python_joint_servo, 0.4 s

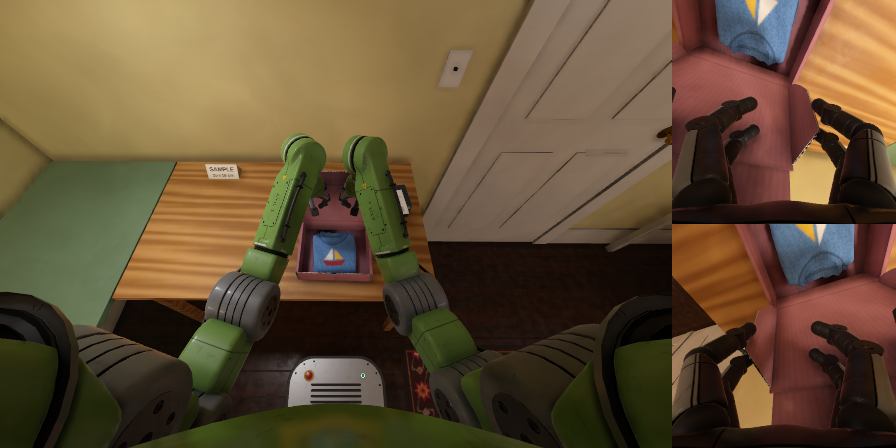R joints -18 1 53 65 120 135 71, 570 -80 229, 25 -8 -96, 30 95 0, 60, tips 19 -38 146, 18 38 146, -18 39 147, -18 -39 147. L joints -17 -9 78 41 33 -121 -16, 569 87 229, 25 8 -97, -30 95 0, 60, tips 18 38 147, 18 -38 147, -18 -38 146, -18 40 147. Torso joints 805. Base. Head 0 57. Camera 104 0 838, 54 0 -84, 0 -100 0
right.servo_j([-0.313, 0.025, 0.924, 1.136, 2.098, 2.363, 1.242])
right.gripper.move(0.060)
right.move_thumb(0.019, -0.038, 0.146)
right.move_index(0.018, 0.038, 0.146)
right.move_middle(-0.018, 0.039, 0.147)
right.move_ring(-0.018, -0.039, 0.147)
left.servo_j([-0.297, -0.153, 1.365, 0.717, 0.571, -2.108, -0.285])
left.gripper.move(0.060)
left.move_thumb(0.018, 0.038, 0.147)
left.move_index(0.018, -0.038, 0.147)
left.move_middle(-0.018, -0.038, 0.146)
left.move_ring(-0.018, 0.040, 0.147)
torso.move(0.805)
base.move(0.000, 0.000, 0.000)
head.move(0.000, 0.998)

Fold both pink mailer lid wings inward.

right.servo_j([-0.323, 0.032, 0.917, 1.133, 2.098, 2.361, 1.254])
right.move_middle(-0.018, 0.039, 0.146)
right.move_ring(-0.018, -0.035, 0.146)
left.servo_j([-0.306, -0.135, 1.361, 0.698, 0.578, -2.116, -0.280])
left.move_ring(-0.018, 0.036, 0.147)
head.move(0.002, 0.998)
